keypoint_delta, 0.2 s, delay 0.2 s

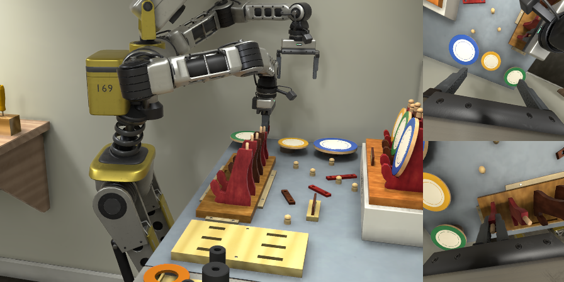R 179 518 1687, -1 100 0, -25 0 -97, 11. L 291 349 1793, 0 100 0, -100 0 5, 110. Base. Camera 640, 0 31 95, 100 0 0

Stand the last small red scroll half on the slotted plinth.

R499518500499500490504500510 L502500501499501499499501499 B500500500
